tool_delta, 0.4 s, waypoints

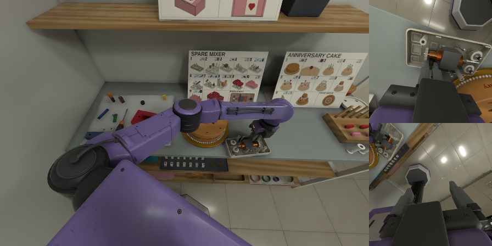R 424 250 13, 0 100 0, 86 0 -52, 94. L 341 575 314, 1 100 1, -99 1 -10, 11. Base. Head 31 55. Camera 625, 0 82 57, 100 0 0

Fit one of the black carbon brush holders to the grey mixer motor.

L500500499500500500515 B500500500 E499500
